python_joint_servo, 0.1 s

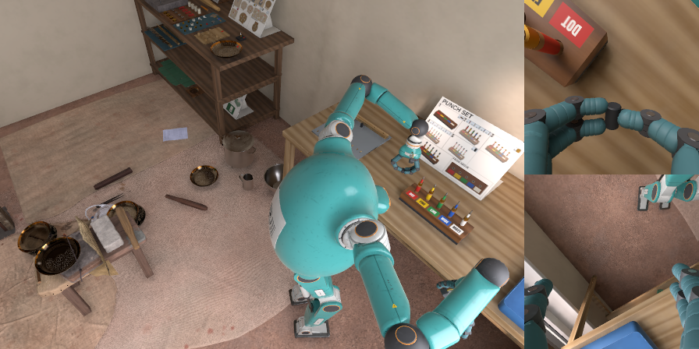R joints 121 120 -97 131 -71 93 125, 277 -403 239, 0 0 -100, 0 100 0, 126, tips 0 -75 146, 12 74 147, -12 74 147. L joints 80 83 -76 116 -81 71 -152, 398 272 89, -5 -15 -99, -93 36 -1, 9, tips 0 14 129, 12 -12 131, -12 -13 130. Torso joints 472. Base. Camera -325 -768 1306, 5 66 -75, 100 -8 0
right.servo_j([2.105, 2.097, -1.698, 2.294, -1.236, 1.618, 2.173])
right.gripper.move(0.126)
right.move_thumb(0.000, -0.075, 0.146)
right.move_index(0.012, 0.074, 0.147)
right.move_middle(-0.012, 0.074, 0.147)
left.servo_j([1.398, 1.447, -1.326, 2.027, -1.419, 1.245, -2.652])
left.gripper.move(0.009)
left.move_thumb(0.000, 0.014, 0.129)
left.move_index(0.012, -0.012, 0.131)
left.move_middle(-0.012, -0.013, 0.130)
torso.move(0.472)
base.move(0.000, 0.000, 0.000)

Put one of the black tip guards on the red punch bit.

right.servo_j([2.105, 2.096, -1.698, 2.292, -1.236, 1.618, 2.172])
left.servo_j([1.395, 1.463, -1.260, 1.930, -1.199, 1.263, -2.783])
left.gripper.move(0.000)
left.move_thumb(0.000, 0.010, 0.126)
left.move_index(0.012, -0.006, 0.128)
left.move_middle(-0.012, -0.008, 0.128)
